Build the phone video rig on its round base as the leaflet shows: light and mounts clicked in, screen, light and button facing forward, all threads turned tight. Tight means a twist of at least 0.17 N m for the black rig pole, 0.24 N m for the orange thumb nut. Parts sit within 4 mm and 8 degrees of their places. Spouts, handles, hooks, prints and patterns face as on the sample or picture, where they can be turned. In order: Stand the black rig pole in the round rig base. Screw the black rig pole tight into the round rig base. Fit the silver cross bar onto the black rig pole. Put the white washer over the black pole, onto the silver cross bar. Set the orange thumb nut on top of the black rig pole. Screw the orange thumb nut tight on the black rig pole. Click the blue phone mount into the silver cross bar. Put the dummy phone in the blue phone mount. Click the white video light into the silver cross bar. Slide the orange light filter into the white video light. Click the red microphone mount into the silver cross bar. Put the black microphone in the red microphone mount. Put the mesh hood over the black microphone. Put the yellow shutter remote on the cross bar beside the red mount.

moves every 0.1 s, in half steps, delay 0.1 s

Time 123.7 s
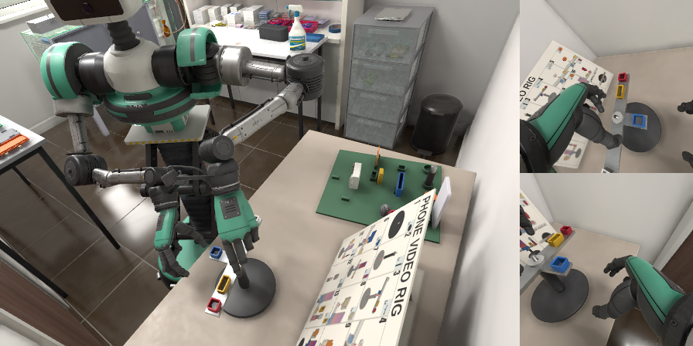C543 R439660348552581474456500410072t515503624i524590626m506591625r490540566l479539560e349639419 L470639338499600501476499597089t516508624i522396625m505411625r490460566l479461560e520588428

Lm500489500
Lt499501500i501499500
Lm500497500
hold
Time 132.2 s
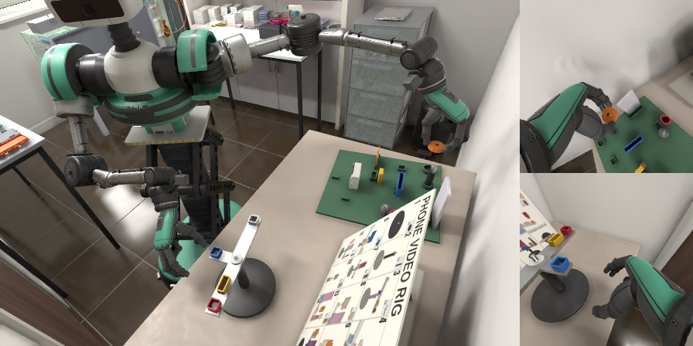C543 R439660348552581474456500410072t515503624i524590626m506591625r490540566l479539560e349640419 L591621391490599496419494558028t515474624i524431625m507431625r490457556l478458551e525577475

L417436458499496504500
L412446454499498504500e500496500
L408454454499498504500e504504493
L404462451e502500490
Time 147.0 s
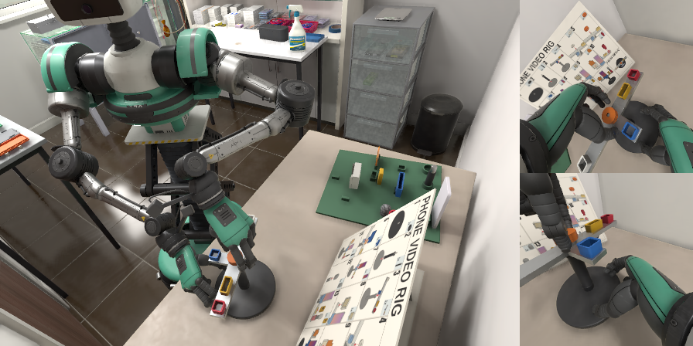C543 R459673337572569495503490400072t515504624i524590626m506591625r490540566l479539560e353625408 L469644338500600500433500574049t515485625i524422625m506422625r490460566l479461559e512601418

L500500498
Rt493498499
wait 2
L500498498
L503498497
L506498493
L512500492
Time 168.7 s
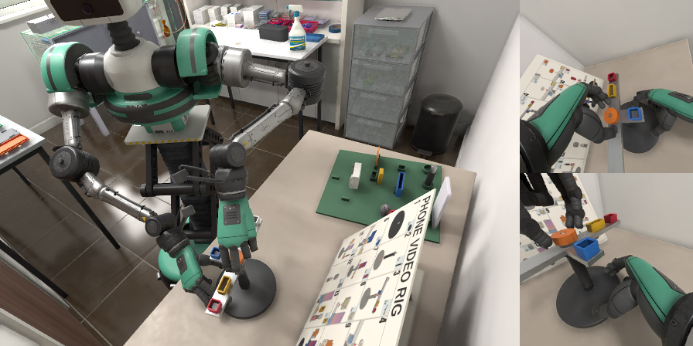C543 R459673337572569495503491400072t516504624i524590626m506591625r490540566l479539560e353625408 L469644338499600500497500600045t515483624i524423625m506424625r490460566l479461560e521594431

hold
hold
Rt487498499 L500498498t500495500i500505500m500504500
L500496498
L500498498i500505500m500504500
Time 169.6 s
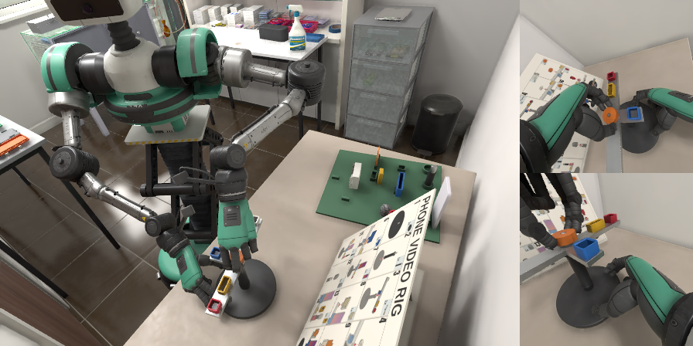C543 R459673337572569496503491400072t516504625i524590626m506591625r490540566l479539560e353625408 L469644338500600500498500600031t515477624i524432625m506431625r490460566l479461560e521594431

L500502498502504500500i499500500m500504500
L500502500502522500500m500504500
Rt487498498 L500502500500542500500t501492499i499505499m500502499
L500500500500552500500t502475494i499513497m500509496r500500497l500500498
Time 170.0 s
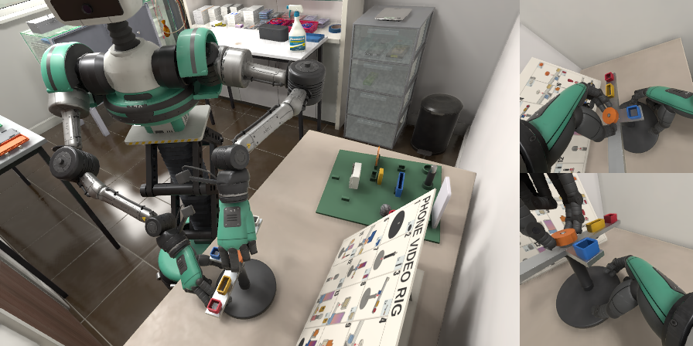C543 R459673337572569496503491400072t516503624i524590626m506591625r490540566l479539560e353625408 L469644338500600501512499599030t515478624i523432625m506434625r490460566l479461560e521593432

L500500500500556500500t504462486i498520494m500516493l501500497
L498500500500556502500t502464486i498520493m500516493r500500497
Rt487498499 L496500499500554502500t502462484i497523492m499518492r500500497l501499497
L496500499500536500500t500463484r500500497
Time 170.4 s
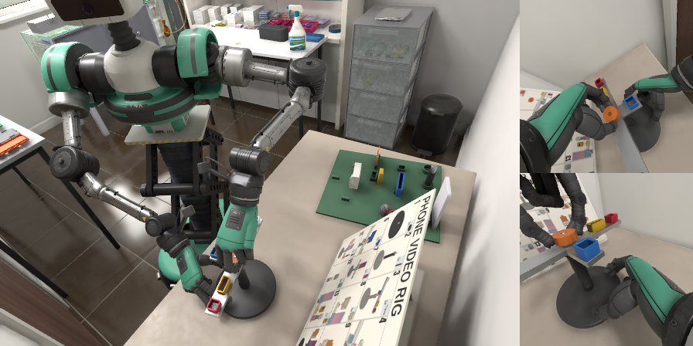C543 R459673337572569496503491400073t516503624i524590626m506591625r490540566l479539560e353625408 L470644338499600501548500588026t518474624i524432626m506435624r490460562l479461556e521593432

L496500501500516500500m500517492r500500497l500500498
L496500501r500500497l500500498
Rt487499498
L496500501500506500500t498463483r500499497l500499498
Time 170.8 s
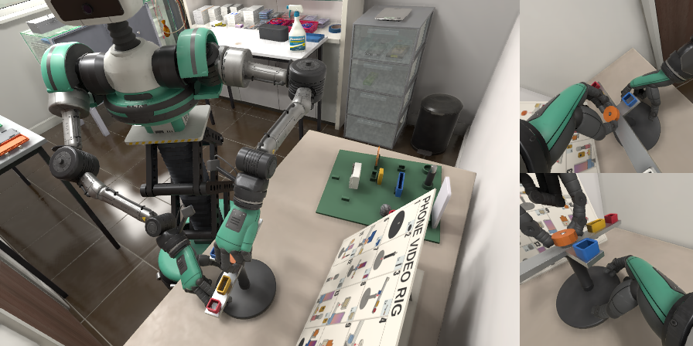C543 R459673337572569496503491400072t516503624i524590626m506591625r490540566l479539560e353625408 L470644337499600500553500585026t519474624i524432626m505436624r490460559l479460553e521593432

L496500501500524500500
Rt487499499 L494500501502540500500
L494500501502534500500t497463484r499499499l500499499
Rt487500499
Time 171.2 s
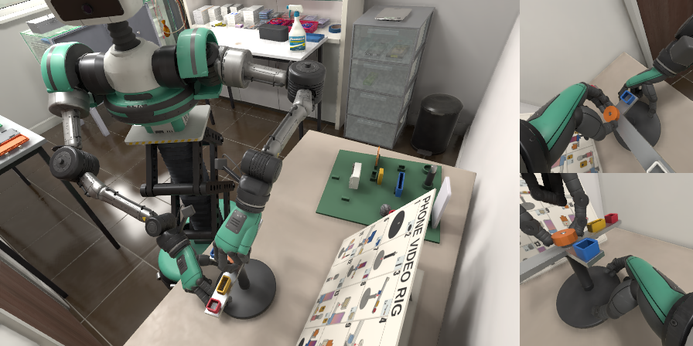C543 R459673337572569496503491400073t516503624i524590626m506591625r490540566l479539560e353625408 L470644337499600500568500573026t519474624i524432626m505436624r490459557l478459552e520594430

L495500503
Lt496463484r500498499
L495500503502506500500
L495500503502522500500
L495500503502536500500t495463484m500516493
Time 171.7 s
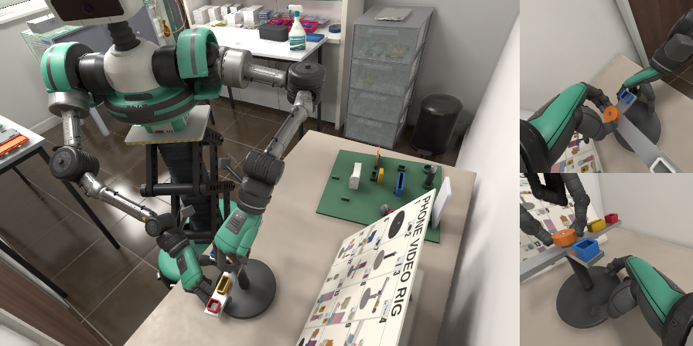C543 R459673337572569496503491400072t516503624i524590626m506591625r490540566l479539560e353625408 L470644337499600500570500571026t519474624i524432626m505436624r490457556l478458551e520595430

L495500503502532500500
hold
Lt494463484m501515493
hold
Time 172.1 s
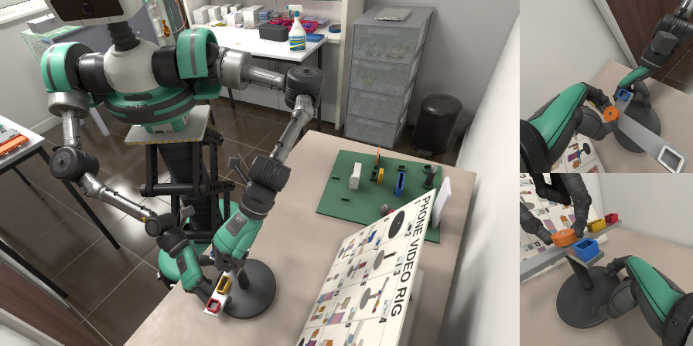C543 R459673337572569496503491400073t516503624i524590626m506591625r490540566l479539560e353625408 L470644337499600500580501560025t519474624i523432626m505436624r490457556l478458551e519596428

L495500505500506498500
Rt487501499 L495500505502522498500t493463484
L497500505502538500500
L497500505502532500500
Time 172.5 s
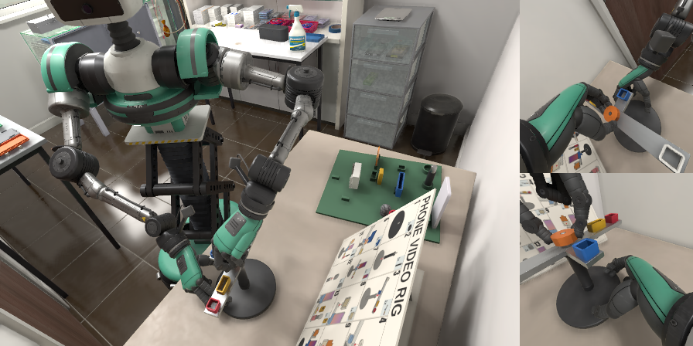C543 R459673337572569496503491400073t516503624i524590626m506591625r490540566l479539560e353625408 L470644337499600500585500553025t516474624i524432626m505436625r490457556l478458551e518597425

hold
hold
R488498499 Lt497473490i498518494m500511495
R480482500 L499498506t498490498i499506499m500504499
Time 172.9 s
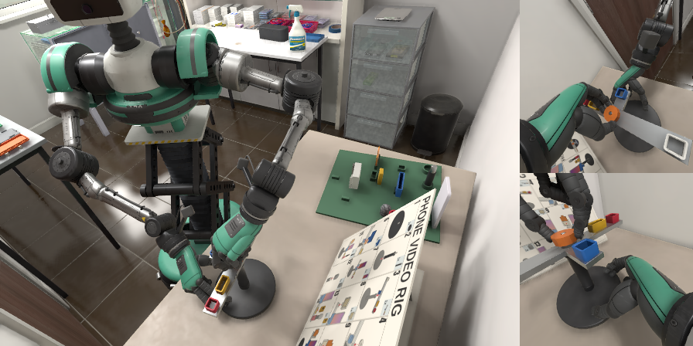C543 R459673337572569496503491400073t516503624i524590626m506591625r490540566l479539560e352625408 L470644337499600500589501545025t516473624i524431626m505436625r490457556l478458551e517597425

R471464500 Lt500501500i500499500m500499500
R473454500t496501499 Lt500501500i500499500
R475454495500496500500t508499501 Lt499502500i500499500m500498500
R474458486502492498500t510499501e468458477 Lt499502500i500499500m500498500
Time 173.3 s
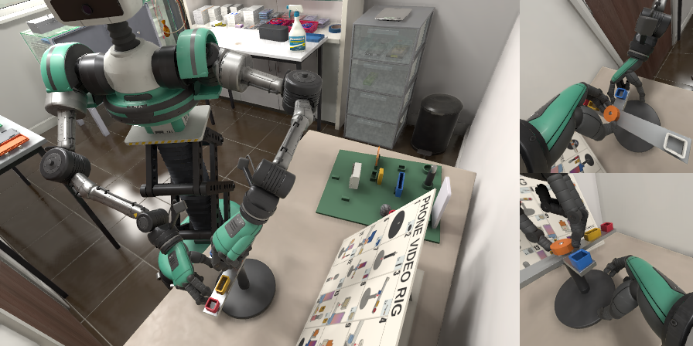C543 R454666337572570495503490401071t504504623i524590626m506591625r490540566l479539560e345623406 L470644337499600500590501544029t517476624i523429626m505434625r490457556l478458551e517597425

R465448474505488497500t509499501e462438467 Lt499506500i500495500m501494500r500501501l500501501
R458434466505484497500e459418464 L500498502t499509500i500490499m501488500r500500503l500502504
R451428463507482497500 L500490502t499507500i500492499m501487499r500501504l500501503
R449424460507482495500e466416476 L500478500i500498500m501494500r500503505l501502503
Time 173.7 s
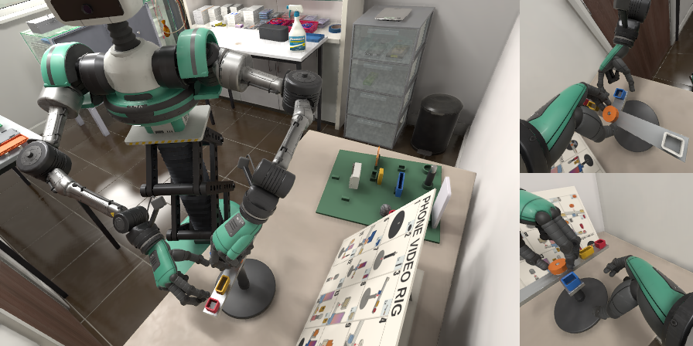C543 R447655332573569503511493401073t514503624i524590626m506591625r490540566l479539560e337608399 L469644338499600501590500544045t515483624i523422626m506425625r490457558l478460554e517597425

R446420456507484495500e472452490 L500468500t500501500r500502506l501501504
R448418458507482495500e480482498 L500462500r500500504l501501504
R449420460507480497500 L509472506502494500500i500501500m500501500r500499503l500499503
R454426466507480497500 L521488515503488503500r500500502l500500502
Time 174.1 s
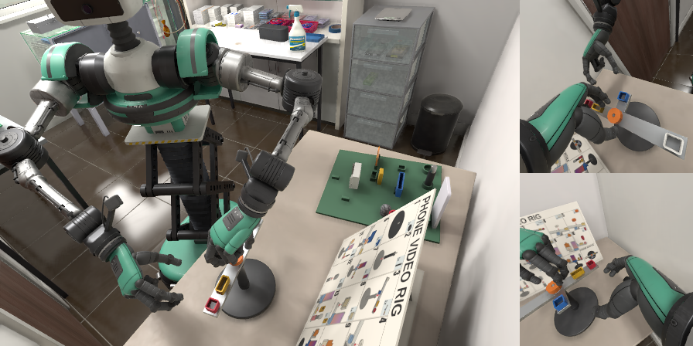C543 R436639324573566515523497403073t514503624i524590626m506591625r490540566l479539560e333601398 L469637337499600501590500544049t515485624i523422626m507421625r490459564l479461558e517595425

R463442472507484497500 L542500525503480503500
R476458480505490497500 L558502535505472503500t500499500r500501501
R488476491502494498500 L569500541507464506500
L572498544507462506500
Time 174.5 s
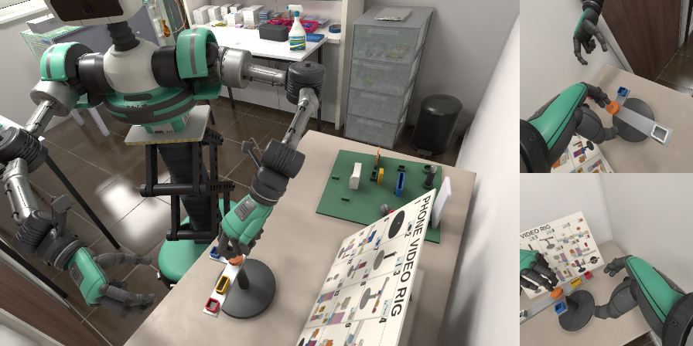C543 R429628318572564525532500405073t514503624i524590626m506591625r490540566l479539560e335600397 L478637343497600504582500558048t515484624i523422626m507422625r490460566l478461560e523591435

L574498545507462506500
L574498545507462506500
L574498545507462508500
L574498547505462507500
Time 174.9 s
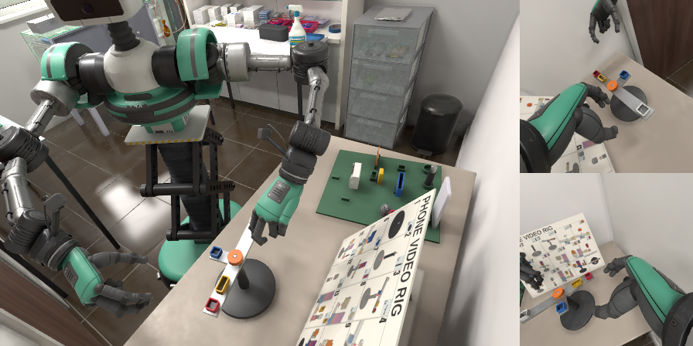C543 R429628318572564526533500406073t514503624i524590626m506591625r490540566l479539560e335600397 L493637352491599507563500578048t515484624i523422626m507422625r490460566l478461560e527583450

L574500547505460507500
L576498547504460509500e499468561
L576500545504462509500
L574500545502462509500
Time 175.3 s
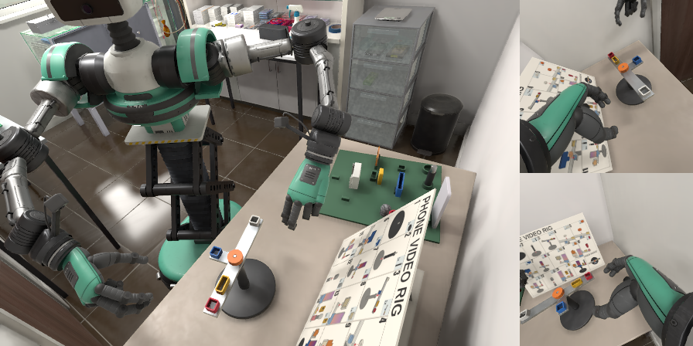C543 R429628319572564526533501406073t514503624i524590626m506591625r490540566l479539560e335600397 L508636361483598507539500592048t515484624i523422626m507422625r490460566l478461560e527576463

L574502547503462507500
L574502547502462509500
L574504547502462509500
L574506547502462509500
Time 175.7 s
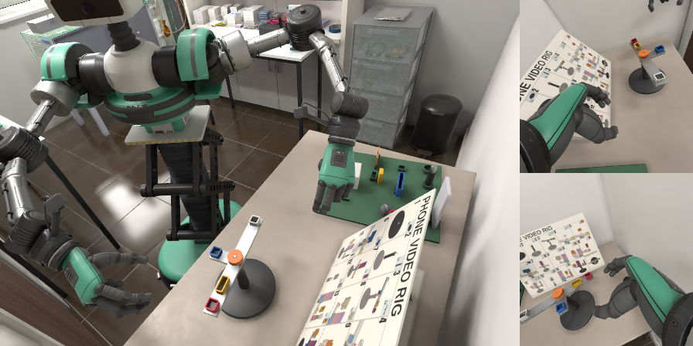C543 R429628319572564525533500406073t514503624i524590626m506591625r490540566l479539560e335600397 L523637370476597503513500599048t515484624i523422626m507422625r490460566l478461560e525571473

L574508547500462508500
L574510547500462508500
L574512547500462508500
L574512547498462508500
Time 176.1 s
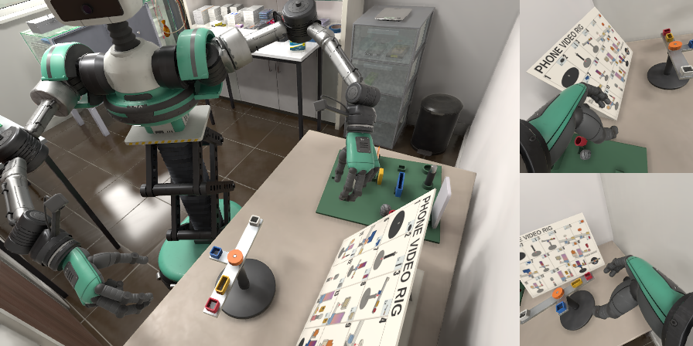C543 R429628319572564525533500406073t514503624i524590626m506591625r490540566l479539560e335600397 L538639379470595496486500599048t515484624i523422626m507422625r490460566l478461560e522568481

L574516547498462508500
L572518546498462508500
L570522546496462507500
L570524546496462507500
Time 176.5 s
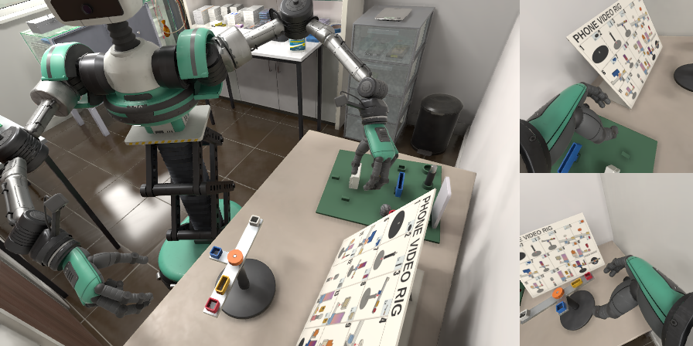C543 R429628319572564525533500406073t514503624i524590626m506591625r490540566l479539560e335600397 L553642388467593486460499591048t515484624i523422626m507422625r490460566l478461560e521568485

L568528545496460507500
L568530545494460507500e496516518
L566536545494462507500e499524516
L564538545494462507500e499528514
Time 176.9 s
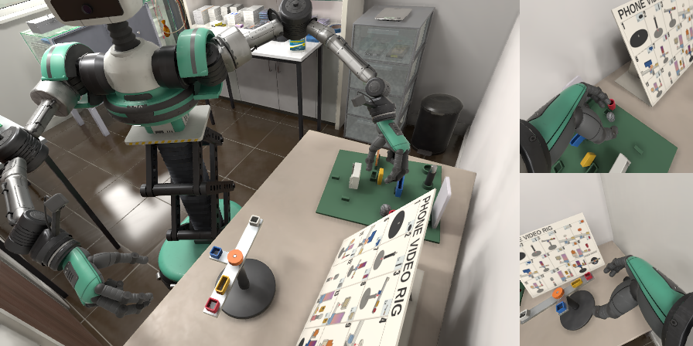C543 R429628318572564525533500406073t514503624i524590626m506591625r490540566l479539560e335600397 L567648396467591474436499577048t515484624i523422626m507422625r490460566l478461560e520572489

L563542542495462505500e500528510
L561544542493460505500e501526506
L555544538493462503500e501528506
L550542535495466503500e502528502
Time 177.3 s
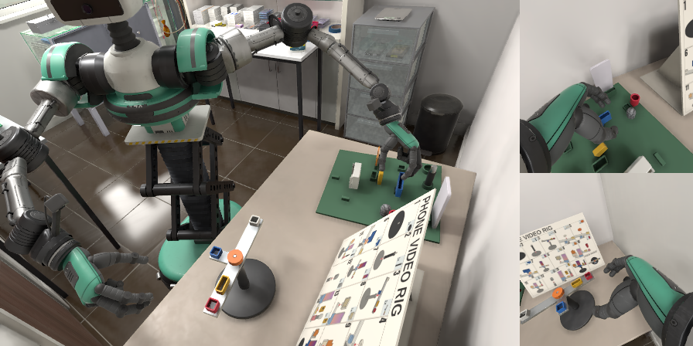C543 R429628319572564525533500406073t514503624i524590626m506591625r490540566l479539560e335600397 L580657404472588461418499557048t515484624i523422626m507422625r490460566l478461560e520578490

L537534526495474503500
L525524518498482502500
L512512509
hold
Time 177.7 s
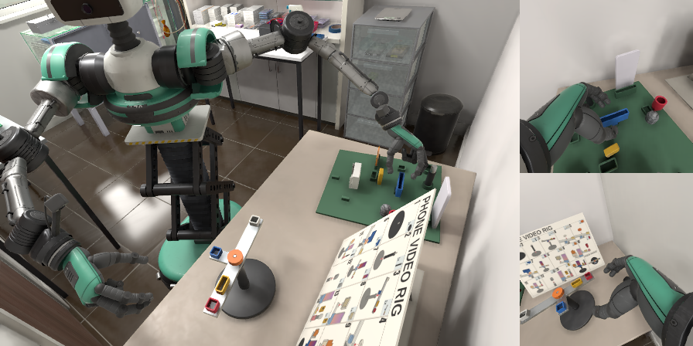C543 R429628319572564525533500406073t514503624i524590626m506591625r490540566l479539560e335600397 L587663408478586455409499542048t515484624i523422626m507422625r490460566l478461560e521581490

L500500500500498500500
hold
hold
L497512493t500499500i500502500m500501500
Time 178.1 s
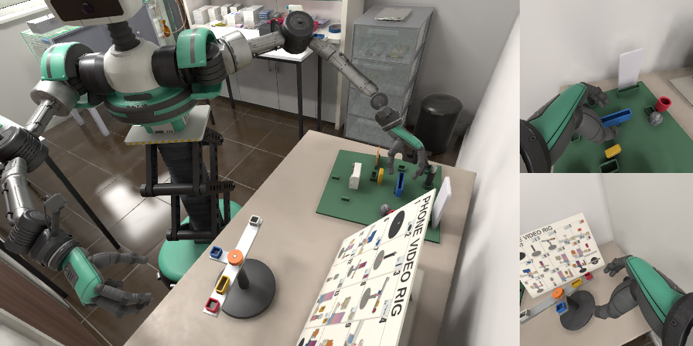C543 R429628319572564525533500406073t514503624i524590626m506591625r490540566l479539560e335600397 L587663409478586454409499541048t515484624i523422626m507422625r490460566l478461560e521581490

L493524486t500493500i500508500m500507500
L491530484t500489500i500512500m500512500
L493528486500498500500t500490499i500505499m500505499r500500499l501500499
L496518491t500501500i500502499m500501500r499500500l501500500
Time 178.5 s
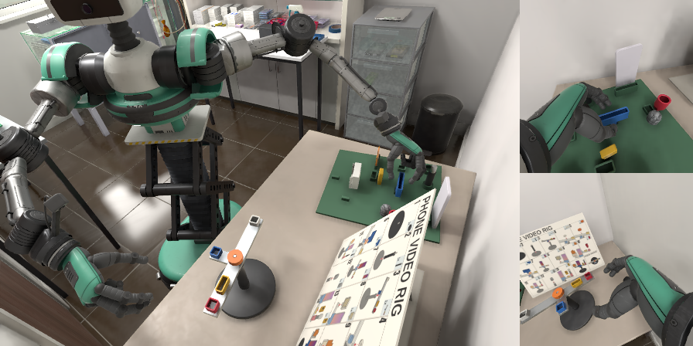C543 R429628318572564525533500406073t514503624i524590626m506591625r490540566l479539560e335600397 L586668406478586454409499541031t515476624i523431626m507430625r490460566l478461560e522584487

Lt500499500i500502500m500503500r500500501
Lt500499501r500500501
hold
Lt500490498i500505499m499505499r500500499l500500499
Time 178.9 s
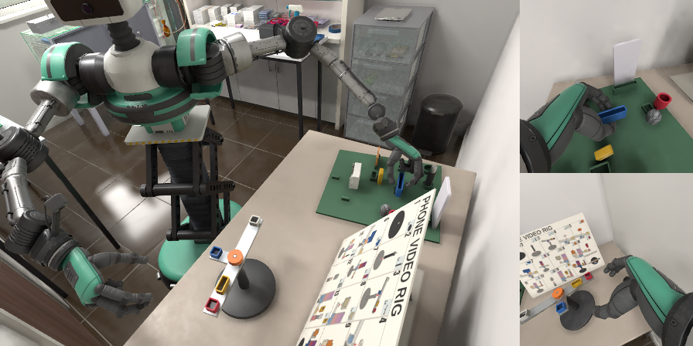C543 R429628319572564525533500406073t514503624i524590626m506591625r490540566l479539560e335600397 L586669405478586454409499540026t515474624i523433626m507433625r490460566l479461560e522584487

Lt500498500i500503500m500502500l500499500
Lt500496500i500505500m500504500
Lm500503501
Lt500497500i500505500m500504500r500500501
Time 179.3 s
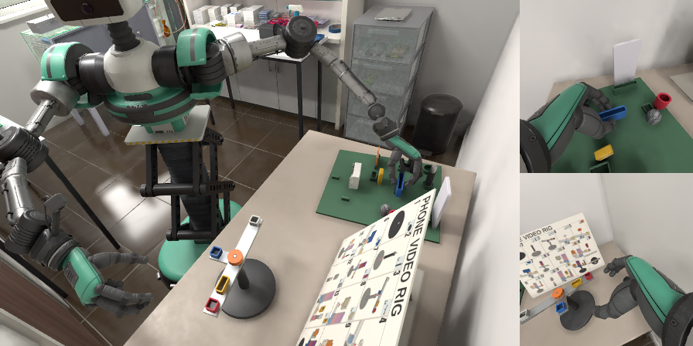C543 R429628318572564525533500406073t514503624i524590626m506591625r490540566l479539560e335600397 L586669405478586454409499541017t515470624i523438625m506437625r490460566l479461559e522584487

Lt500496500i500505500m500505500
Lt500496500i500505500m500505500
Lt500499500i500501500m500501500l500501500
Lt500493498i499503499m500502499r500500499l500500499
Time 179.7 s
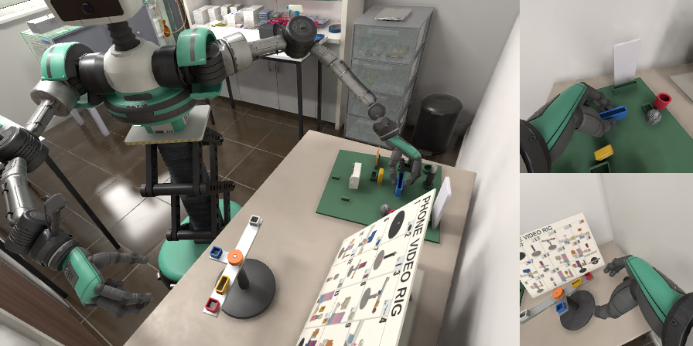C543 R429628319572564525533500406073t514503624i524590626m506591625r490540566l479539560e335600397 L586669405478586454409499541012t515468625i524442626m506441626r490460566l479460560e522584487

Lt501487495i499505497m500504497r500500497l500500497
Lt501485495i499507497m499506497l501500497
L500498500r500500497l501499497
L500488500t501486496i499508498m499507497r500500497l501499498
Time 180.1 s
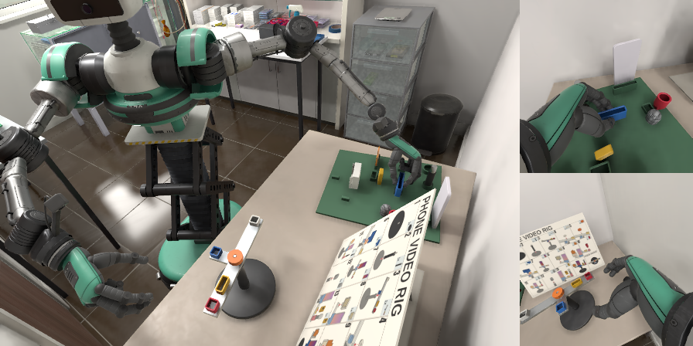C543 R429628318572564525533500406073t514503624i524590626m506591625r490540566l479539560e335600397 L586670405478586454409499541011t515466624i524441625m506441625r490460564l479461557e522584487

L500478500r500500497l500500498
L500472500m500507497r500500497l500500498
L498472500498502500500
L495474493496504501500r500499497l500499498
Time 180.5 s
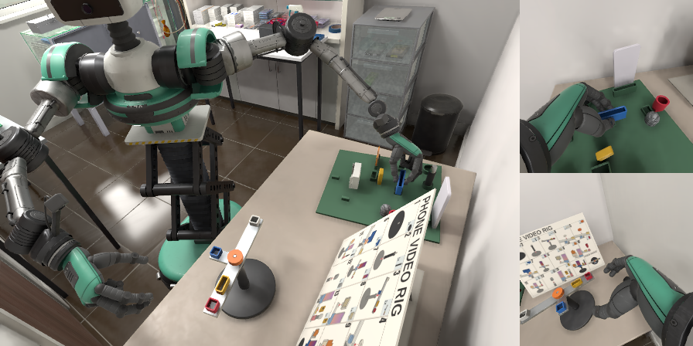C543 R429628319572564525533500406073t514503624i524590626m506591625r490540566l479539560e335600397 L586665405478586454409499541010t515467624i524442626m506441625r490460560l479460554e522581488

L491476486492508507500
L482468471489514514500
L474456462484520519500r500499498l500499498
L463444451481522522500e500536502
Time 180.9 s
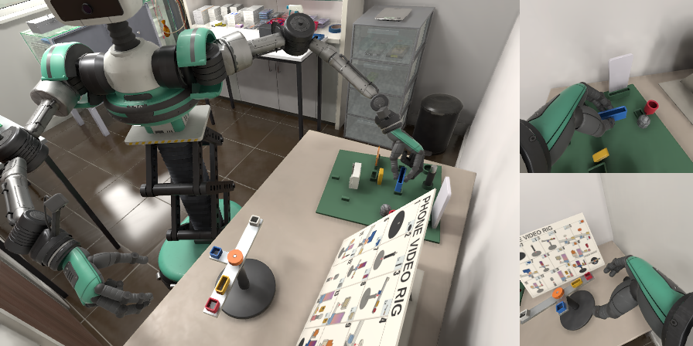C543 R429628319572564525533500406073t514503624i524590626m506591625r490540566l479539560e335600397 L583659401470582451412496547010t515467624i524442626m506441625r490459558l478459553e521585489

L458438446480524526500
L451434440482524527500i498508497r499499499
L446432435484522527500e509520477
L439432434486520526500e509516477
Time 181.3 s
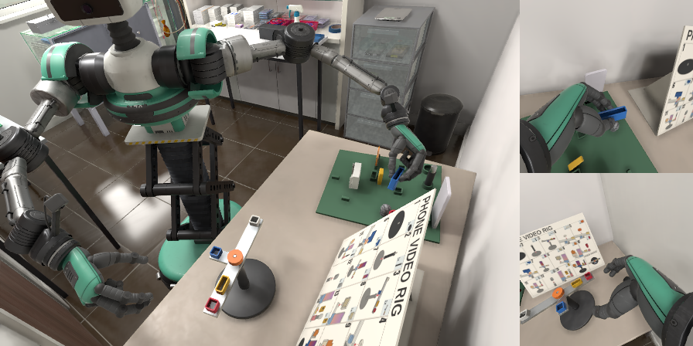C543 R429628319572564525533500406073t514503624i524590626m506591625r490540566l479539560e335600397 L573646390448568448422488562010t515467624i524442626m506441625r490458556l478458551e522590487

L434432435487518524500
L430434436489516520500
L426434437492514519500
L421440440495510515500
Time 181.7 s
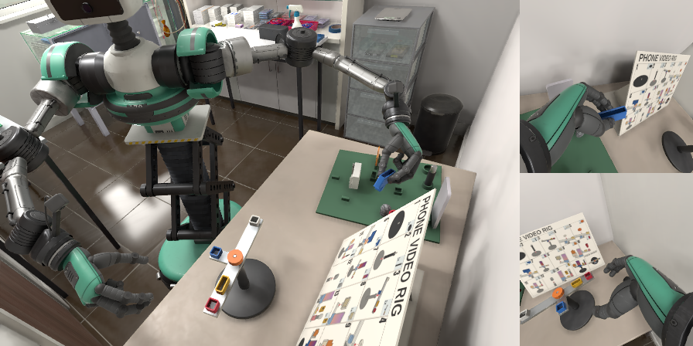C543 R429628319572564526533501406073t514503624i524590626m506591625r490540566l479539560e335600398 L559632377432555451433482572010t515467624i523442626m506441625r490458556l478458551e523589483

L417444439495508513500
L412448442496506509500
L409450446496504507500
L405454449
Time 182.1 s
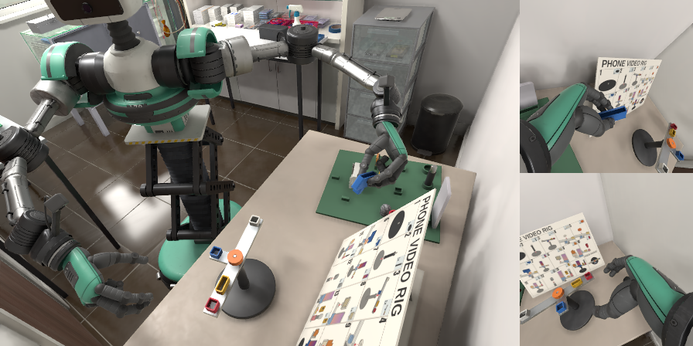C543 R429628318572564525533501406073t514503624i524590626m506591625r490540566l479539560e335600398 L541621365425547453439478576010t515467624i523442626m506441625r490458556l478458551e524586482

L402458450
L398466453501498496500
L393470456501494494500
L390478460502492490500
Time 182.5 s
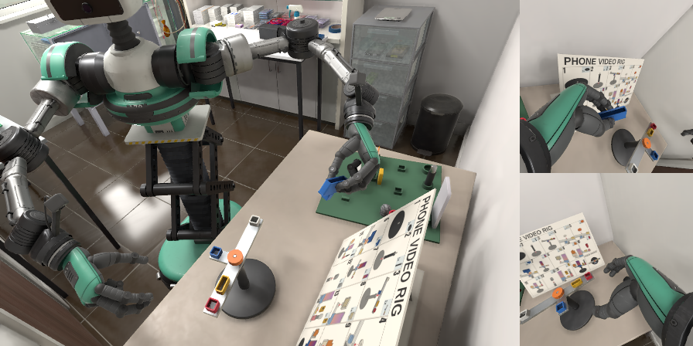C543 R429628318572564525533501406073t514503624i524590626m506591625r490540566l479539560e335600398 L521613355426548453438479575010t515467624i523442626m506441625r490458556l478458551e524579480

L389484464504490489500e500444473
L390494468505490487500
L393502473505490487500
L393512475508486483500t503486495r500499500
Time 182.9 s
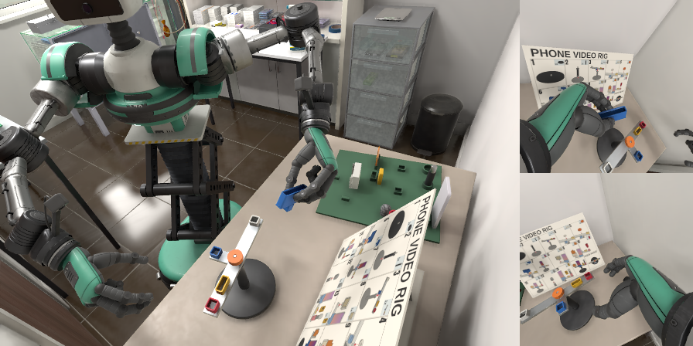C543 R429628319572564526533501406073t514503624i524590626m506591625r490540566l479539560e335600397 L499612349434556450431482571010t515467624i523442626m506441625r490458556l478458551e524569473

L391520476511482480500
L392528479511478478500
L396536482513476476500
L405544486516474475500
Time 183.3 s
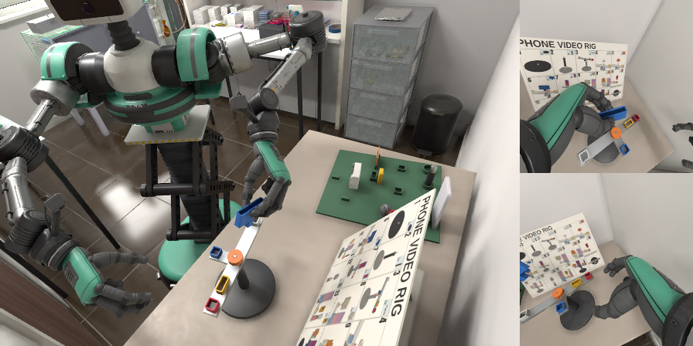C543 R429628319572564525533500406073t514503624i524590626m506591625r490540566l479539560e335600397 L477617345449568447421488561010t516467624i523442626m506441625r490457556l478458551e527580454

L414550490518474473500
L430554493520474476500
L444552496519476479500
L461544500516482483500e452548420
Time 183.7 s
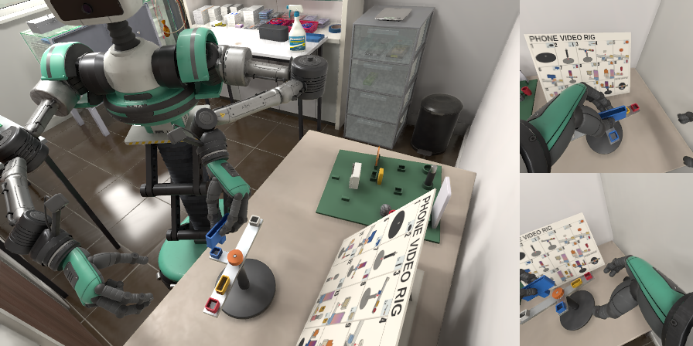C543 R429628318572564525533501406073t514503624i524590626m506591625r490540566l479539560e335600397 L462627343471581449411497545010t516467624i523442626m506441625r490457556l478458551e519599428

L475530501511488488500e466524448
L490516500506494493500
hold
L500500502502500500500
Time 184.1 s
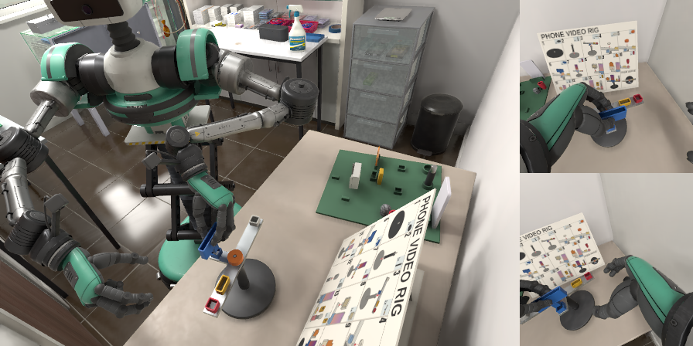C543 R429628318572564525533501406073t514503624i524590626m506591625r490540566l479539560e335600397 L458633343481586452407501538010t516467624i523442626m506441625r490457556l478458551e514602421

hold
hold
hold
Lt501486496
hold
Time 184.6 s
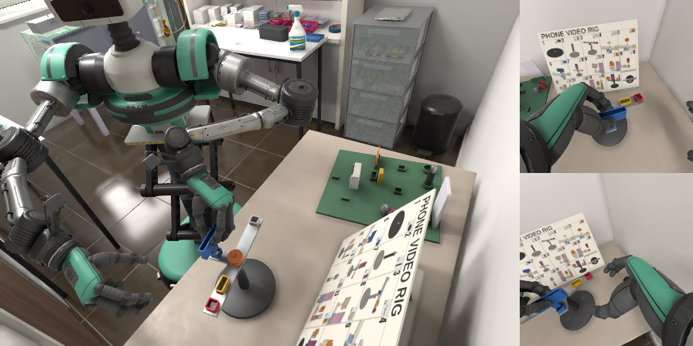C543 R429628318572564525533500406073t514503624i524590626m506591625r490540566l479539560e335600397 L458633343481586453407500538010t516467624i523442626m506441625r490457556l478458551e514602421

hold
L500504502498498498500
L500508502499498496500
L500512502
